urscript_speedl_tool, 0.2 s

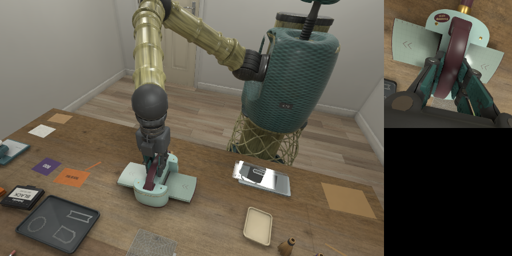R -85 482 409, 0 100 0, 97 0 -24, 22. Camera 1370, 3 62 78, 100 -5 0

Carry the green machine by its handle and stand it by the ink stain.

speedl(in_tool([0.001, 0.003, -0.043, 0.00, 0.00, 0.00]), a=5)
rq_move(255)
